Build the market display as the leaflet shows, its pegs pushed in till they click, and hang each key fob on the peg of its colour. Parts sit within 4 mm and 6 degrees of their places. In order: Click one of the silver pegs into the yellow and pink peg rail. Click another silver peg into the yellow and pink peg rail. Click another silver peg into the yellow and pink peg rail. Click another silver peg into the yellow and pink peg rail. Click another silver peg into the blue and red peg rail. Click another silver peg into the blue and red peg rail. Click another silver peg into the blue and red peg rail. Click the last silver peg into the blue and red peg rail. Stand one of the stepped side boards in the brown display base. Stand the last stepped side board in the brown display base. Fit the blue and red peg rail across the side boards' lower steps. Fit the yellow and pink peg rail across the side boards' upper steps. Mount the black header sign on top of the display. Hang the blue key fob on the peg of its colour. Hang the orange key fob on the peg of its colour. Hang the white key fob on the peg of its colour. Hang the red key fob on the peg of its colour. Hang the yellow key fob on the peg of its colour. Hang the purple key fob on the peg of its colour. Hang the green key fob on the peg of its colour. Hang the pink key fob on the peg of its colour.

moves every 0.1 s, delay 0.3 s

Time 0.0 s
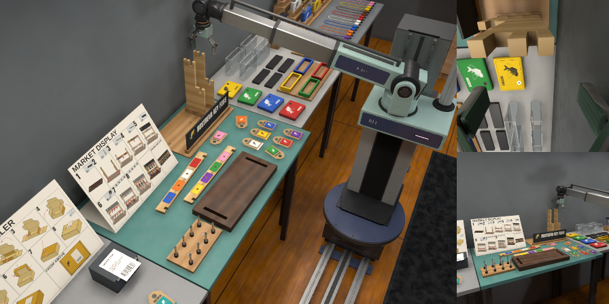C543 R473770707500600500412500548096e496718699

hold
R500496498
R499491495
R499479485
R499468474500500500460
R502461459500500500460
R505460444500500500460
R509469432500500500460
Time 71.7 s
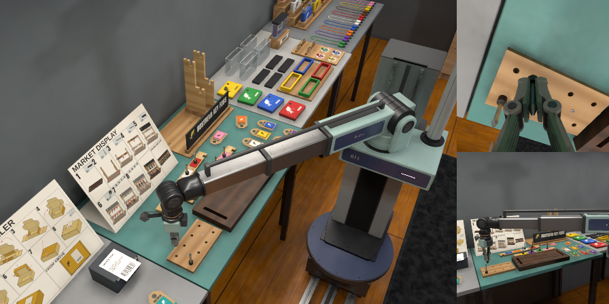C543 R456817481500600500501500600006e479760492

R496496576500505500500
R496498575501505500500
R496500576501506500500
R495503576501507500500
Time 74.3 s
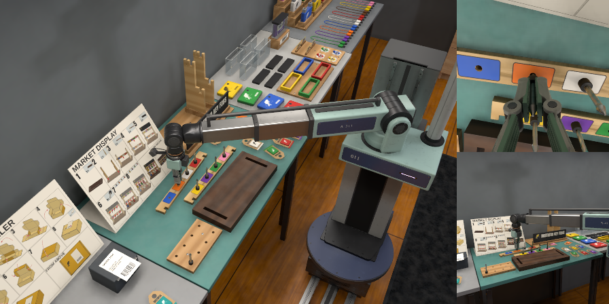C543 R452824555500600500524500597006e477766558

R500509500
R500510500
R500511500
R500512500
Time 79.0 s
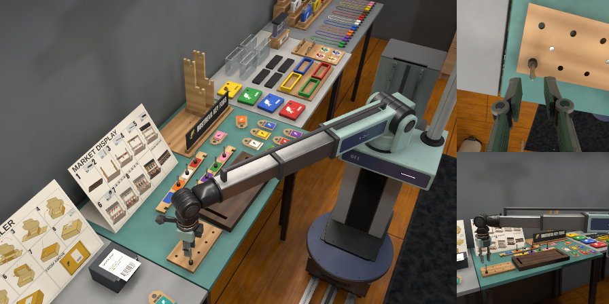C543 R470811465499600500524500597026e492755478

R500519501500501499500
R499525500
R500529500
R500530500
R500525500
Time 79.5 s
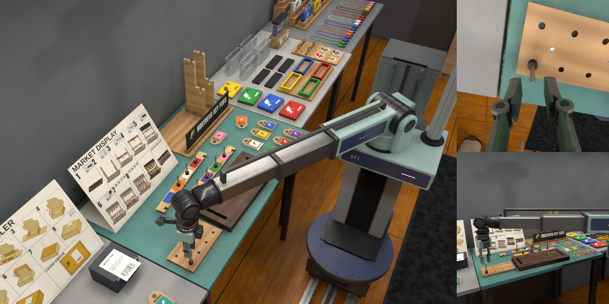C543 R470814465500600500524500597026e491757478

R500520500
R500514500
R500509500
hold
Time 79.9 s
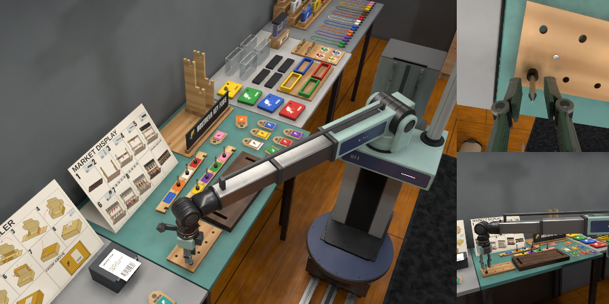C543 R470823465500600500525500597026e491765478

hold
R500501500500500500474
hold
R500500500
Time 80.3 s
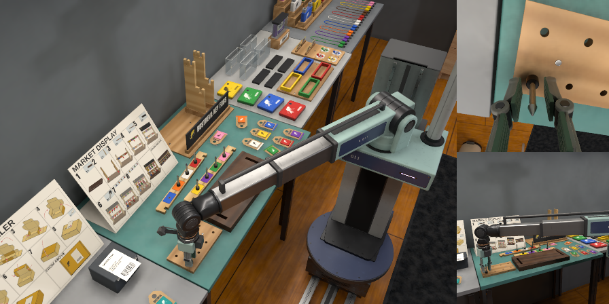C543 R470826465500600500525500597026e491768478

hold
hold
hold
hold
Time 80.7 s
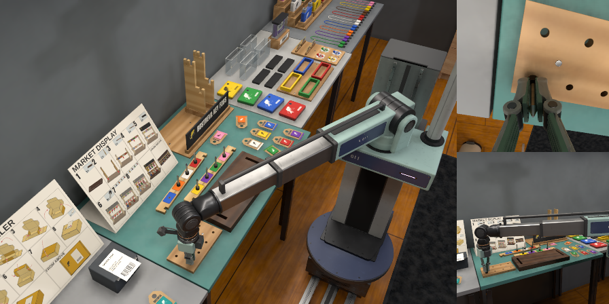C543 R470827465500600500525500597006e491768478

hold
R500494500
R500487502
R497478510
R493472522
R486471540
R481475556
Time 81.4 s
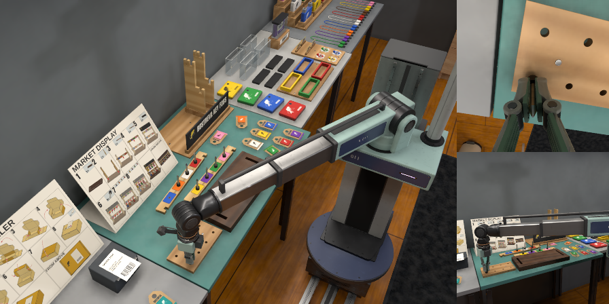C543 R470825465500600500525500597006e491767478

R477481567
R475486573
R474491575
R474495576
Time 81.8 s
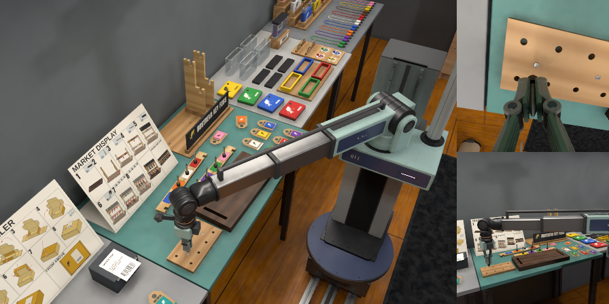C543 R467817475500600500525500597006e488760487

R474498576
R474501576
R474505576
R475510574
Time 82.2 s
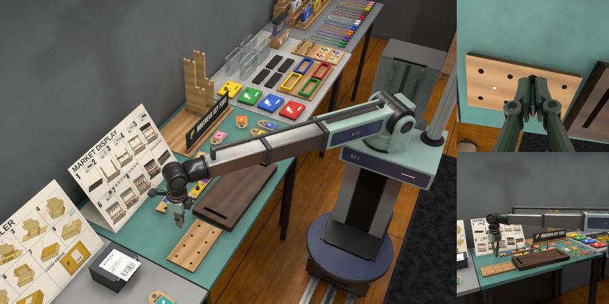C543 R459813498501600500525500597006e482757507

R477516568
R480520559500500500500
R485521544
R490518530
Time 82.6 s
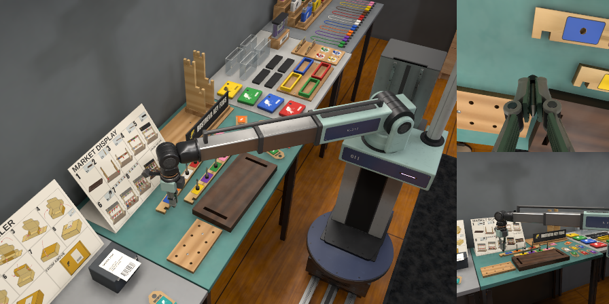C543 R451814521501600500525500597006e475757528

R495514517
R497510509
hold
hold
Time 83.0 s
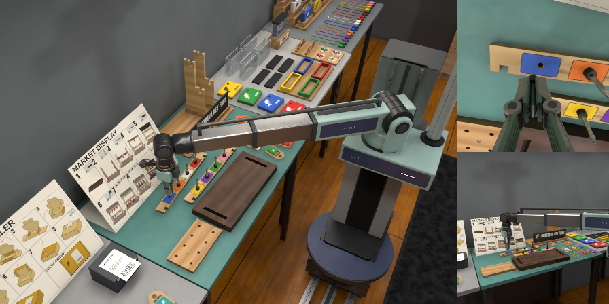C543 R445820537501600499525501597006e470763542

R500501500
hold
hold
hold
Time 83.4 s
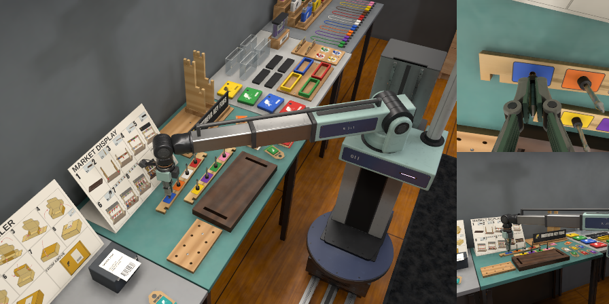C543 R445823539501600500525500597006e469765544

R500501500
hold
R499502500
R499502500
R500503500
R500504500
R500505500
R500506500
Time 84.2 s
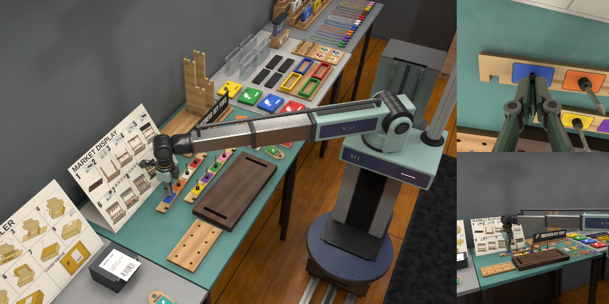C543 R445824539501600500525500597006e469766544

R500507500
R500509500
R500510500
R500510500
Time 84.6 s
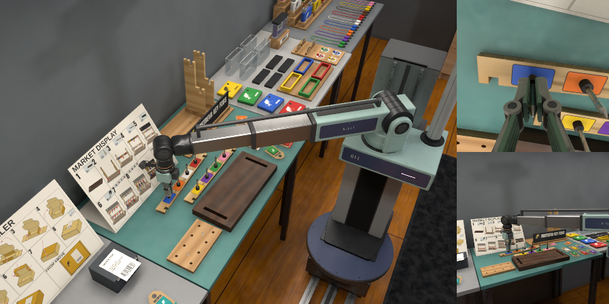C543 R445825539501600500525500597006e469767544

R500512500
R500513500501500500500
R500512500
R500511500
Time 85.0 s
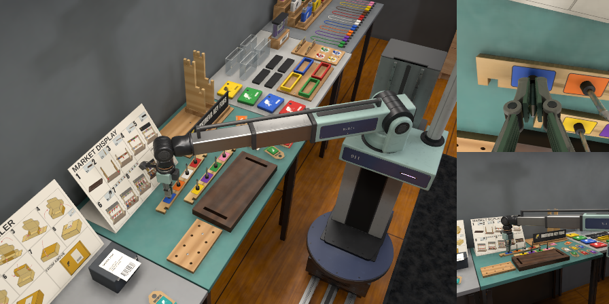C543 R445826539500600499525501597006e469768544

hold
hold
R500506500
R500500500
R500499500
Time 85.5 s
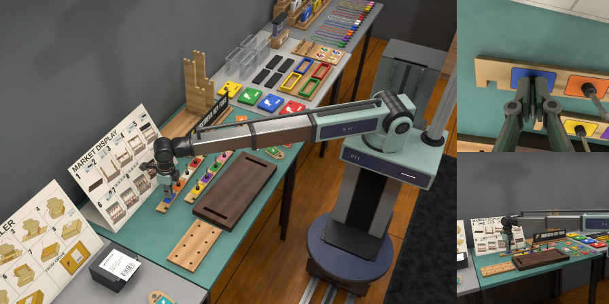C543 R445827539500600500525500597006e469769544

R500499500500500500520
hold
hold
R500499500
R500498500
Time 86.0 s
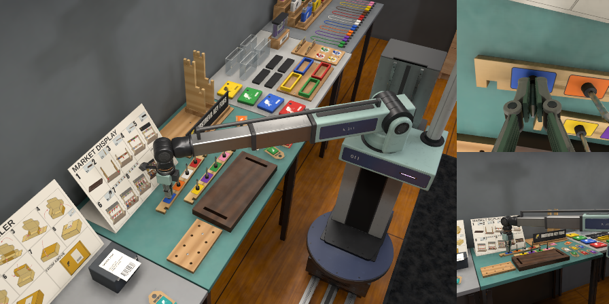C543 R445827539500600500525500597006e469768544

R500494500
R500487500
R500474500
R500462501
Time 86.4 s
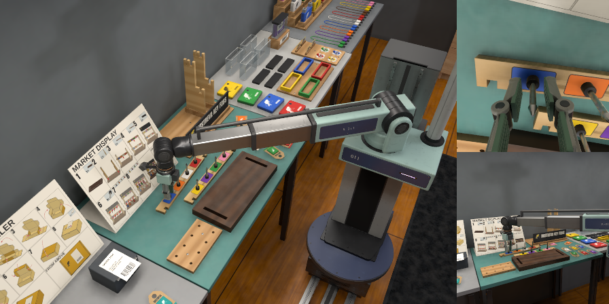C543 R445826539500600500525500597026e469768544

R501452507
R502447515
R503445529500501500500
R504446542501503500500
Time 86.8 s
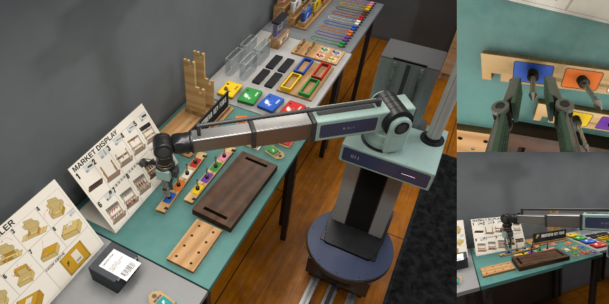C543 R444820539500600500525500597026e469763544

R505448554501504500500
R506451561501504500510
R507455564501504500500
R507458566501504499500
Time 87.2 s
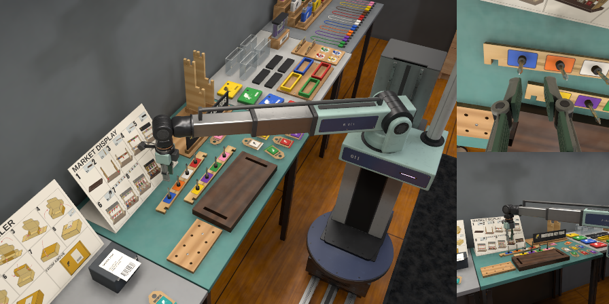C543 R445803546500600500525500597026e470748550

R507460568501504499500
R507462569501504500500
R508464570501503500500
R508466570501503500500
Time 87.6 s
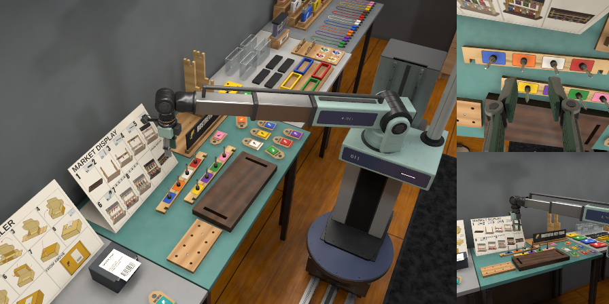C543 R447789565500600501530499595036e472735566

R508467571501503500500
R508468571501503500500
R508469572501503500500
R509470573
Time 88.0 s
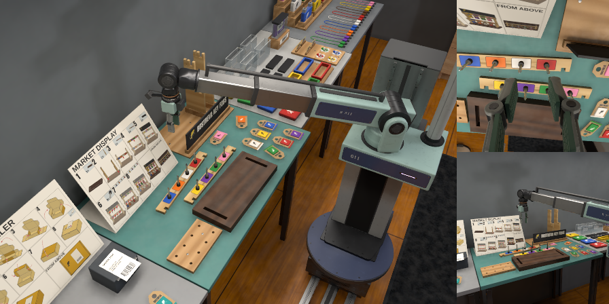C543 R449777587500600502533498594036e474725585

R509472573500503500500
R509473574500503500500
R509474574500503500500
R508476574500503500500
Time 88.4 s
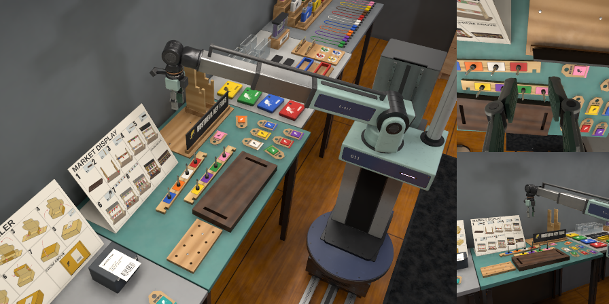C543 R452767609500600502536498593036e476716604

R508478575500503500500
R509480576500504500500
R509485577500504500500
R509490576500505500500
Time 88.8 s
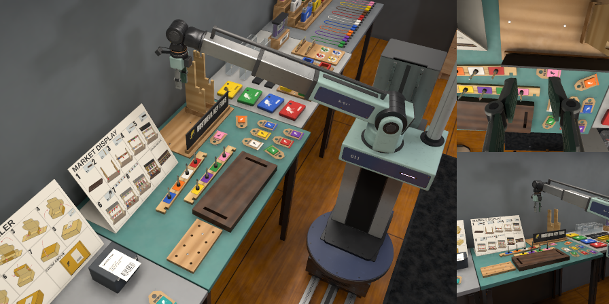C543 R455759632500600502539498592036e478709625

R509498570500505500500
R508504561500505500500
R506509546500505500500
R504512532
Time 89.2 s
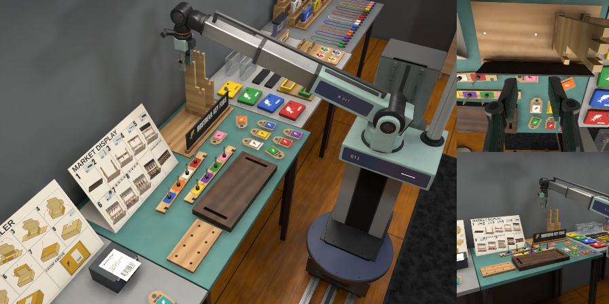C543 R457753656500600501543499590036e480704646

R502511519500502500500
R501509509500501500500
hold
hold
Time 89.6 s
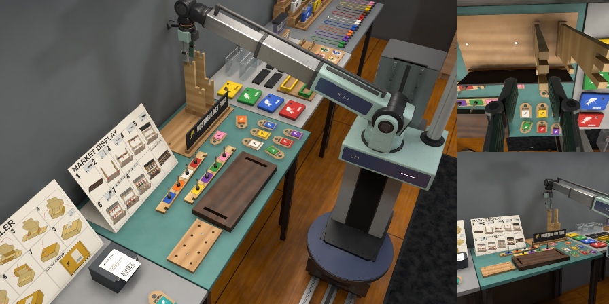C543 R459755672500600501548499588036e481705661

hold
hold
R500506501
R501512501
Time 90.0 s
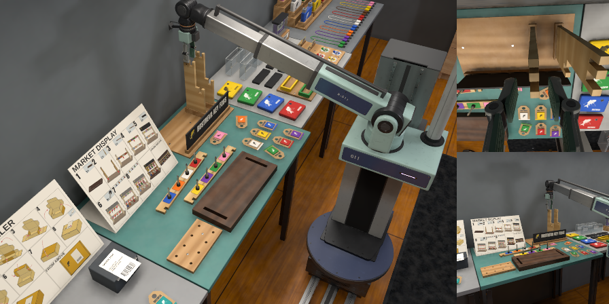C543 R460758675500600501548499588036e481707664

R501522501499500500500
R501528501
R501533501
R500534500
R500530500
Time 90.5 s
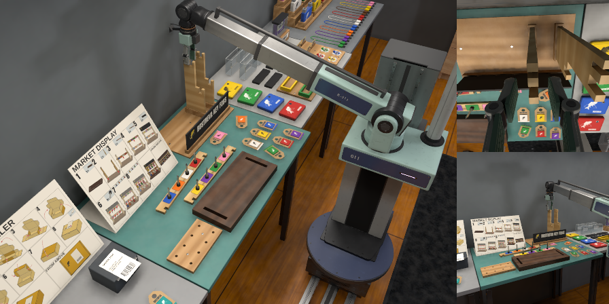C543 R460761675500600500548500588036e481710664

R500524500
R500516500
R500510500
hold
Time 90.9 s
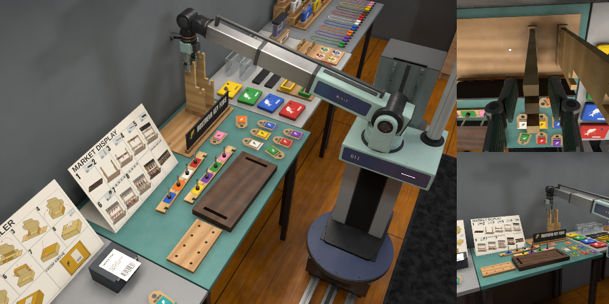C543 R460772675500600500548500588036e482719664

hold
R500501500
R500501500500500500464
hold
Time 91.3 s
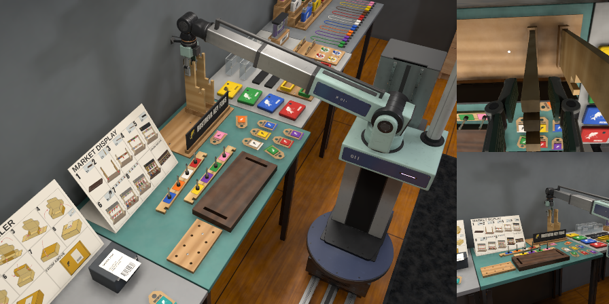C543 R460775675500600500548500588036e482723664

R500500500
hold
hold
hold
hold
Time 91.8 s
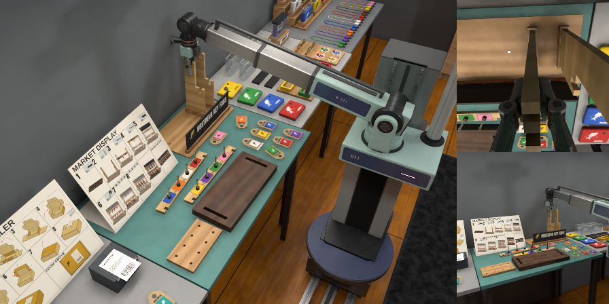C543 R460775675500600500548500588011e482723664

hold
R500494500
R500487500
R500478500
R500471500
R501465499
R502459497
